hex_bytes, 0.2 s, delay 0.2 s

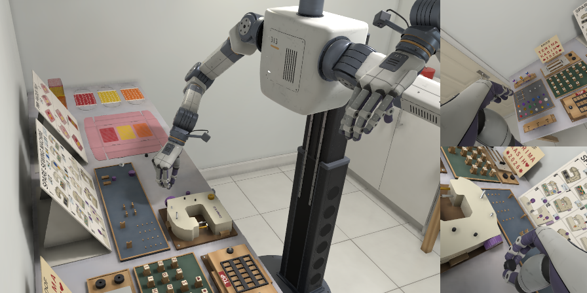R -141 788 1178, 0 100 0, -57 0 -82, 13, tips 15 32 124, 24 60 126, 7 61 125, -10 42 57, -22 42 51. L 291 324 707, 0 100 0, 85 0 53, 96, tips 15 12 123, 21 -106 124, 4 -106 125, -13 -107 122, -28 -104 102. Base. Camera 859, 2 48 88, 100 -4 0

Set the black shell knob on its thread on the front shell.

92298C7FB800801578FFF800800800800800800800800800800800800800800800800800800800800800000800800800800800800800800800800800800800800800800800800
